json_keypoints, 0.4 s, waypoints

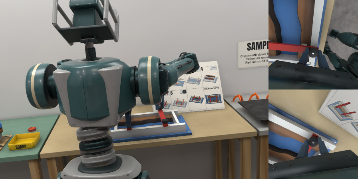R 574 -194 984, 0 0 -100, 79 -61 0, 31. L 341 -55 983, 0 0 -100, -100 -7 0, 29. Base. Camera -1077 -332 1550, 95 16 -26, 14 -99 -9
{"right": {"points": [573.8, -193.9, 1103.7, 553.7, -178.7, 983.7, 593.9, -209.5, 983.8]}, "left": {"points": [340.3, -54.7, 1103.2, 315.9, -56.6, 983.2, 365.1, -53.3, 983.2]}, "base": [0.0, 0.0, 0.000]}

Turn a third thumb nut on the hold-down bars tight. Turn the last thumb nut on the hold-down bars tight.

{"right": {"points": [574.8, -193.9, 1103.6, 574.5, -184.0, 983.6, 574.9, -204.0, 983.7]}, "left": {"points": [341.3, -52.7, 1104.1, 334.5, -45.3, 984.1, 348.0, -60.6, 984.1]}, "base": [0.1, 0.0, 0.000]}
